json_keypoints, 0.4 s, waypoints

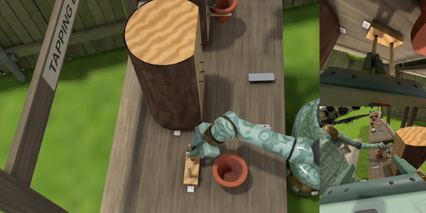R 464 -96 532, -17 91 -37, 98 20 5, 110. L 579 425 103, 58 26 -77, -40 91 0, 11. Base. Camera 370 871 1384, 25 -41 -88, -95 -27 -14
{"right": {"points": [485.0, -205.3, 577.2, 400.7, -109.2, 529.3, 527.8, -82.6, 535.5]}, "left": {"points": [509.4, 393.4, 195.0, 573.2, 438.5, 102.6, 585.5, 410.6, 102.5]}, "base": [0.0, 0.0, 0.000]}

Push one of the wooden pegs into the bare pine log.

{"right": {"points": [484.8, -205.2, 577.2, 400.6, -109.1, 529.3, 527.7, -82.5, 535.6]}, "left": {"points": [495.6, 368.6, 216.6, 569.2, 404.0, 128.1, 570.3, 384.6, 123.4]}}
